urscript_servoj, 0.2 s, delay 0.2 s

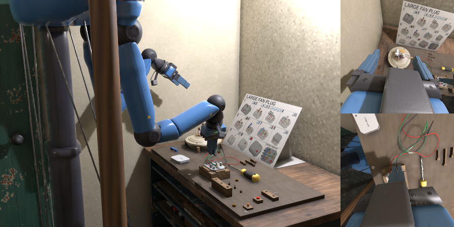R joints -8 5 104 16 -102 -77, 475 -101 113, 7 28 -96, 100 -2 7, 3. L joints 7 2 142 6 -95 -5, 513 250 349, 77 0 -64, 0 -100 0, 94. Torso joints 832. Base. Camera -318 -1448 638, 40 89 -23, 91 -41 -2
servoj([-0.1380, 0.0930, 1.8068, 0.2743, -1.7761, -1.3476]) # right
rq_move(247) # right
servoj([0.1304, 0.0354, 2.4856, 0.1012, -1.6522, -0.0800]) # left
rq_move(0) # left
set_torso([0.832])
set_base([0.000, 0.000, 0.0000])

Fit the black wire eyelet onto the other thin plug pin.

servoj([-0.1371, 0.0860, 1.7721, 0.2766, -1.7487, -1.3462]) # right
rq_move(255) # right
servoj([0.1297, 0.0338, 2.4888, 0.1001, -1.6530, -0.0796]) # left
set_base([0.000, 0.000, 0.0001])
